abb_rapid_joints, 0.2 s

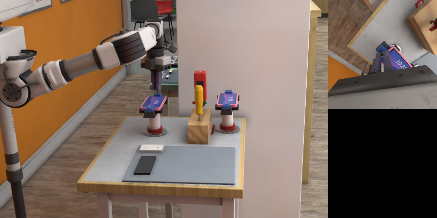R joints 1 108 -91 91 -72 88 33, 616 392 153, 0 1 -100, 84 -55 0, 8. Torso joints 631. Base. Camera 859 -1476 665, -11 95 -30, 99 11 -3
MoveAbsJ [0.8,108.4,-91.1,91.3,-71.9,88.3,33.1], vmax, fine, tool0;
g_MoveTo 7.9;
Set_torso [631.2];
Set_base [0.0,0.0,0.0];

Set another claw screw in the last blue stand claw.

MoveAbsJ [0.8,108.0,-91.5,91.6,-72.3,87.8,33.2], vmax, fine, tool0;
g_MoveTo 0.0;
Set_base [-0.2,0.1,0.0];
